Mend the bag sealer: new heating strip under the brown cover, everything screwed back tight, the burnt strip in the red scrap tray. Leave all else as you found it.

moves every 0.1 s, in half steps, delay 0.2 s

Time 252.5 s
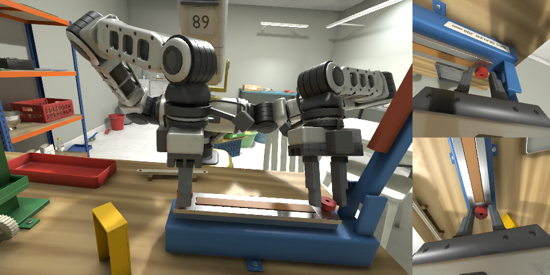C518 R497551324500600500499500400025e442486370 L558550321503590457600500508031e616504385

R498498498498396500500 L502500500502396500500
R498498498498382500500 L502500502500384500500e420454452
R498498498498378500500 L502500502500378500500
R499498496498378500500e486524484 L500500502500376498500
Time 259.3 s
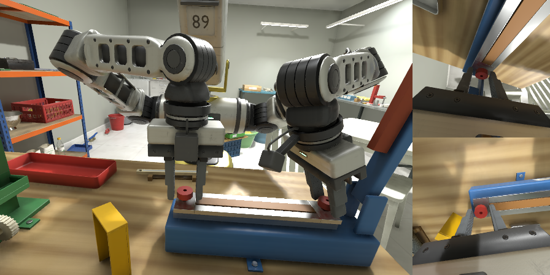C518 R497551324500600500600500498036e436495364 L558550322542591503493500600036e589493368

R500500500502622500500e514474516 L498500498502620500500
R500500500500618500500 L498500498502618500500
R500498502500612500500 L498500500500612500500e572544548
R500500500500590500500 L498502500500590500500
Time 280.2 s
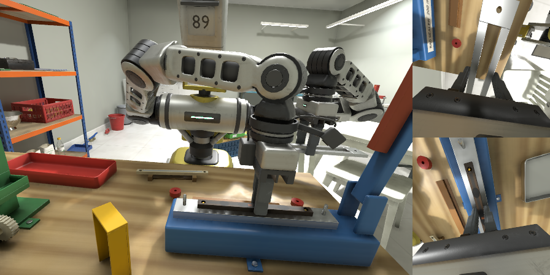C518 R529555323500600500497500400014e470498365 L571544372500600500503500600049e629517405

R481454507
R464466515500500500505e464462513
R438480526
R414492534
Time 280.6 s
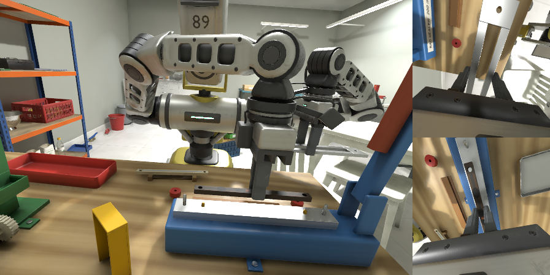C518 R526547324500600500497500400013e469495367 L571544372500600500503500600049e629517405

R404498539
R401500541
R401500543502502502500e403470533
R399500542
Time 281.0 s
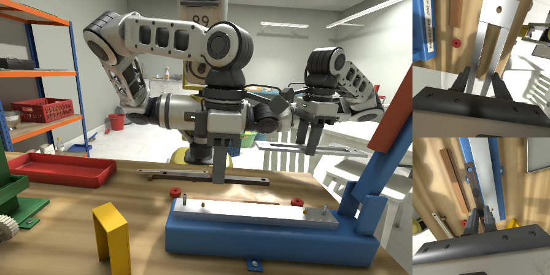C518 R508546331501600499496499400013e450486370 L571544372500600500504500600049e629517405

R401500541
R401500541500502500500
R401500541e410498550
R399500540e414504555
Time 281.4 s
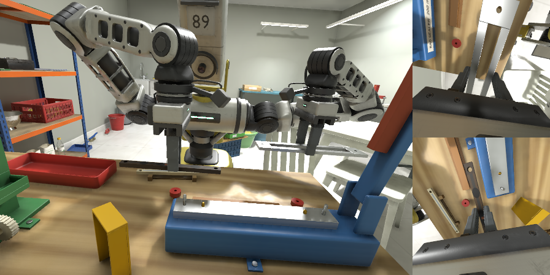C518 R487546340500600500495500400013e429481378 L571544372500600500503500600049e629517405

R399500540502502502500e415514557
R401500541e410534552
R402500539e407552548
R400500538e407568546
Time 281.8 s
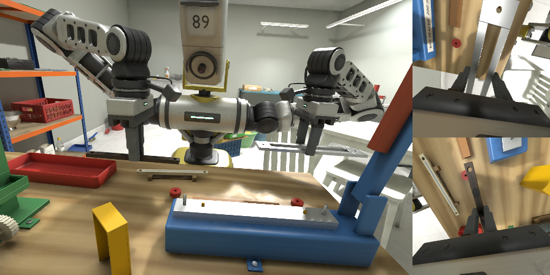C518 R466546349501600500493500400013e409482389 L571545372500600500503500600049e629517405

R399498540500502502500
R399500540
R399500540
R400500538502502502500
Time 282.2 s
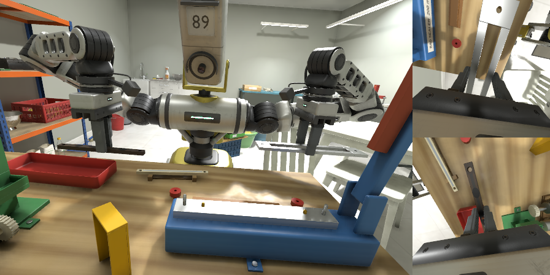C518 R445546358501600499493499400013e389496401 L571544372500600500503500600049e629517405

R400498538
R404500537
R425504530
R449506519502502502500
